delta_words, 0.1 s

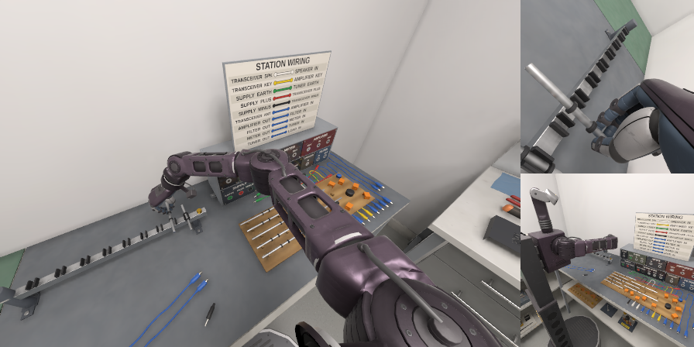R -314 485 355, -10 98 17, -87 0 -49, 4, tips 12 30 105, 20 46 106, 5 47 105, -8 35 50, -18 34 45. Base. Head -28 42. Camera 1450, 0 67 74, 100 0 0

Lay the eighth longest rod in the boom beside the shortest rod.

R down 9 tipaway 0 close 4t501507498i499496498m500497499r499500499l500500500 E501500
